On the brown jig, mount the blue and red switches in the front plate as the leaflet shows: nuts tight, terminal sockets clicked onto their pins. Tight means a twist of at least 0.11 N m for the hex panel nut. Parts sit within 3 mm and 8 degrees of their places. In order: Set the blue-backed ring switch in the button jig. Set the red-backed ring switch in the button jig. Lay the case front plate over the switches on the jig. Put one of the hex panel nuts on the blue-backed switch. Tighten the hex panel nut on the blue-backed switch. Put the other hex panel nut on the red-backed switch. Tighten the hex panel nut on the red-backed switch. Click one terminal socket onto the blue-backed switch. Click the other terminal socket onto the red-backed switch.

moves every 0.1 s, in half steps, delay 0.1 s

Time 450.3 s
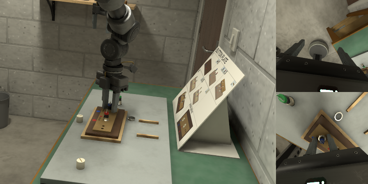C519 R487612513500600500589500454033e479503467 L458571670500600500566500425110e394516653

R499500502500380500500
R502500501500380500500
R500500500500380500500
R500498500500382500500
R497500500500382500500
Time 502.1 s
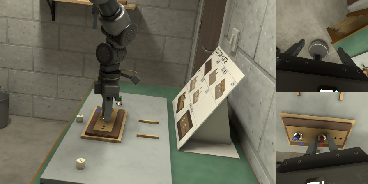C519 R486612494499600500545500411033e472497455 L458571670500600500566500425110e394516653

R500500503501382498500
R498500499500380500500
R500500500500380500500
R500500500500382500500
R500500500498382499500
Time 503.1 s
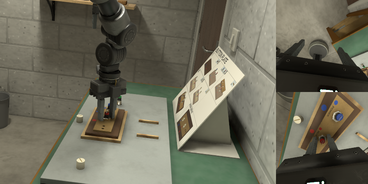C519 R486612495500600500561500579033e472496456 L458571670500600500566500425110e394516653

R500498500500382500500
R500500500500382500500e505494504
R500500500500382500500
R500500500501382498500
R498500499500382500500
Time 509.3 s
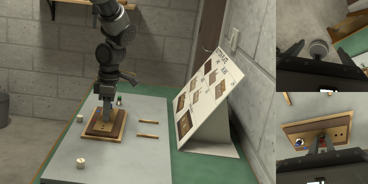C519 R486612495500600500500500400023e472497455 L458571670500600500566500425110e394516653

R500500500500500500510
hold
hold
hold
hold
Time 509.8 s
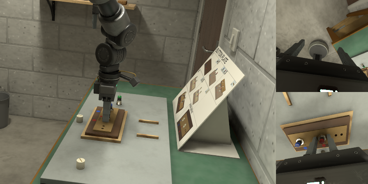C519 R486612495500600500500500400033e472497455 L458571670500600500566500425110e394516653

hold
R499500502500476500500
R499500502500434500500
R498500499500398500500
R498500499500384500500
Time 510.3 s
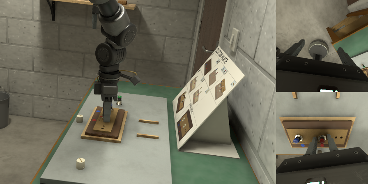C519 R486612495500600500536500407033e472497455 L458571670500600500566500425110e394516653

R500500500500382500500
R500500500500382500500
R500500500500380500500
R500500500498380499500
R500500500498380499500
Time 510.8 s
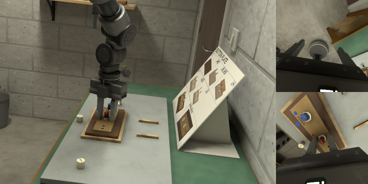C519 R486612495500600500598500481033e472497455 L458571670500600500566500425110e394516653

R499498502500382500500
R500498500500382500500
R500500500501382498500
R500500500501382498500e505494504
R500500500500382500500
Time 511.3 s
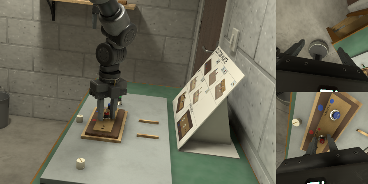C519 R486612494500600500569500572033e472496455 L458572670500600500566500425110e394516653

R502498501500382500500
R497500500500382500500
R497500500500380500500
R500500500501380498500
R500500500501382498500
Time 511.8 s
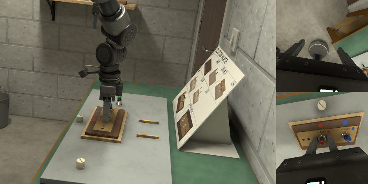C519 R486612495500600500476500597033e473496456 L458571670500600500566500425110e394516653

R500500500500382500500
R500500500500382500500
R502500501500380500500
R500500500501380498500
R499500502501382498500
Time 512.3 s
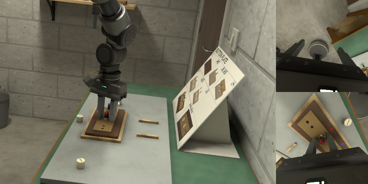C519 R486612495500600500405500531033e473496456 L458572670500600500566500425110e394516653

R498498499500382500500
R500498500500380500500
R500500500500404500500e505494504
R500500500500448500500
hold
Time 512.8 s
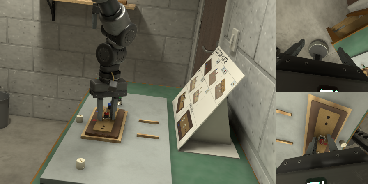C519 R487612495500600500413500451033e473495456 L458571670500600500566500425110e394516653

hold
hold
R498490499
R500482500500500500476
R500484500
hold
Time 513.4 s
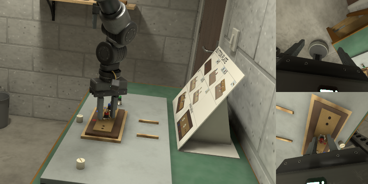C519 R487610495500600500413500451033e472494455 L458572670500600500566500425110e394516653

hold
hold
hold
R499500502500498500495
R499500502501486498500
R499500502501476498519
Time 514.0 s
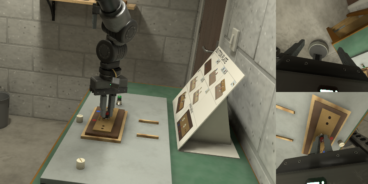C519 R486610495500600500414500450014e472494455 L458572670500600500566500425110e394516653

R500500500500480500500
hold
hold
hold
R500508500
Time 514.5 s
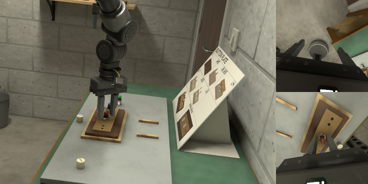C519 R486610495500600500420500441033e472494455 L458572670500600500566500425110e394516653

R498516499
R498516499
hold
hold
hold
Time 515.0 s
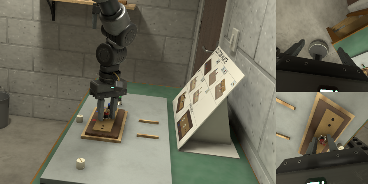C519 R486612495500600500419500441033e473495456 L458571670500600500566500425110e394516653

hold
hold
R499500502500500500481
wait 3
R500504500
R500510500
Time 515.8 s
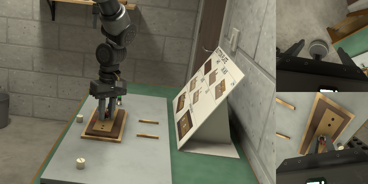C519 R486612495500600500419500441023e473495456 L458571670500600500566500425110e394516653

R500514500498522499500
R500514500498562499500
R500514500500596500500
R500514500502610501500
R500514500502614501500
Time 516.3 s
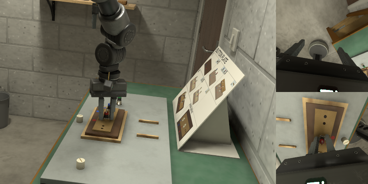C519 R486612495500600500400500490023e473496456 L458571670500600500566500425110e394516653

R500514500500614500500
R500514500500614500500
R500514500502612501500
R500514500502614501500
R500514500500614500500
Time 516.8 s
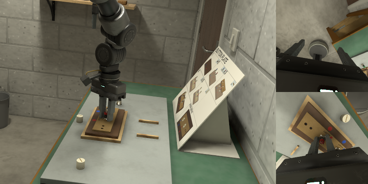C519 R486612495500600500434500576023e472496456 L458571670500600500566500425110e394516653

R500514500500612500500e505504507
R500514500500614500500
R500514500502614501500
R500514500502614501500
R500514500502612501500
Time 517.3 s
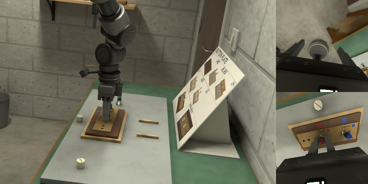C519 R486612495500600500524500597023e472496456 L458571670500600500566500425110e394516653

R500514500500612500500
R500514500500614500500
R500514500502614501500
R500514500502614501500
R500514500502614501500
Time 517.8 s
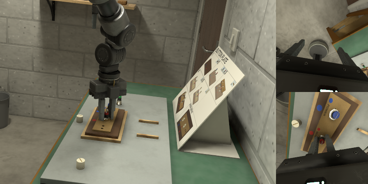C519 R486612495501600500593499537023e472497455 L458571670500600500566500425110e394516653

R500514500500614500500
R500514500502612501500
R500514500502606501500
R500514500502594501500e505502507
R500514500500576500500e503504505
